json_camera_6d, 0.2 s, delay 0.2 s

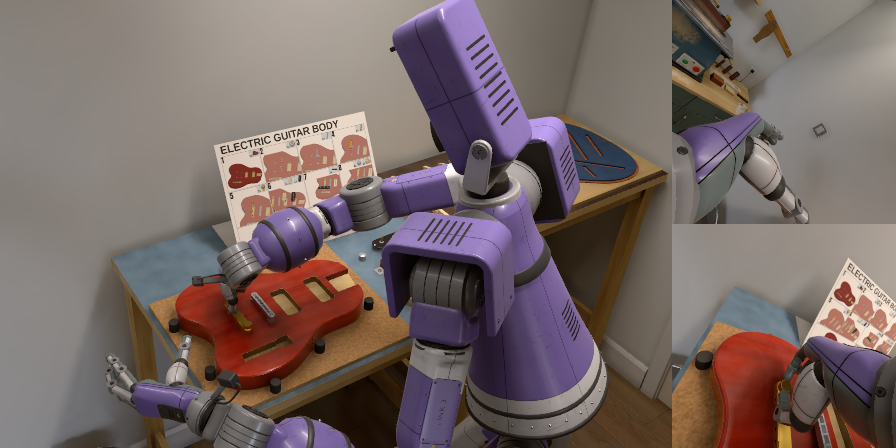R -229 174 1658, -6 81 59, -18 -59 79, 7, tips 16 31 107, 18 62 108, 7 45 62, -10 43 55. L -291 201 1197, -32 -57 76, 95 -24 21, 96, tips 15 12 123, 21 -106 124, 4 -106 125, -13 -107 122. Base. Camera 1181, 5 -81 -58
{"right": {"position": [-0.229, 0.174, 1.658], "rotation": [-0.981, 0.065, -0.181, -0.184, -0.586, 0.789], "gripper": 0.007, "thumb": [0.016, 0.031, 0.107], "index": [0.018, 0.062, 0.108], "middle": [0.007, 0.045, 0.062], "ring": [-0.010, 0.043, 0.055]}, "left": {"position": [-0.291, 0.201, 1.197], "rotation": [-0.066, -0.786, -0.615, 0.946, -0.245, 0.212], "gripper": 0.096, "thumb": [0.015, 0.012, 0.123], "index": [0.021, -0.106, 0.124], "middle": [0.004, -0.106, 0.125], "ring": [-0.013, -0.107, 0.122]}, "base": [0.000, 0.000, 0.000]}

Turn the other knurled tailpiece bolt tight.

{"right": {"position": [-0.231, 0.173, 1.661], "rotation": [-0.581, 0.452, -0.677, -0.813, -0.372, 0.449], "gripper": 0.013, "thumb": [0.016, 0.027, 0.107], "index": [0.018, 0.064, 0.108], "middle": [0.007, 0.044, 0.063], "ring": [-0.010, 0.042, 0.056]}, "left": {"position": [-0.291, 0.200, 1.198], "rotation": [-0.066, -0.786, -0.614, 0.946, -0.245, 0.212], "gripper": 0.096, "thumb": [0.015, 0.012, 0.123], "index": [0.021, -0.106, 0.124], "middle": [0.004, -0.106, 0.125], "ring": [-0.013, -0.107, 0.122]}, "base": [0.000, 0.000, 0.000]}
